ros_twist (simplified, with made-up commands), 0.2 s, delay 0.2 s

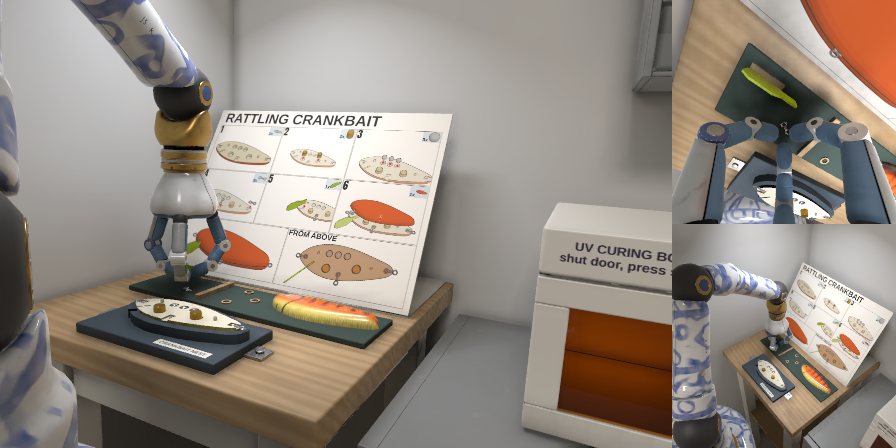R 496 -113 24, -1 0 -100, -60 -80 0, 15, tips 0 -16 133, 13 8 133, -13 8 132. Camera -202 -135 229, 95 -26 -18, -26 -97 4

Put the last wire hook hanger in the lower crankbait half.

twist: {linear: {x: 0.003, y: 0.000, z: -0.025}, angular: {x: 0.00, y: 0.00, z: 0.00}}
gripper: {position: 0.015}
thumb: {thumb_x: 0.000, thumb_y: 0.000, thumb_z: 0.000}
index: {index_x: 0.000, index_y: 0.000, index_z: 0.000}
middle: {middle_x: 0.000, middle_y: 0.000, middle_z: 0.000}
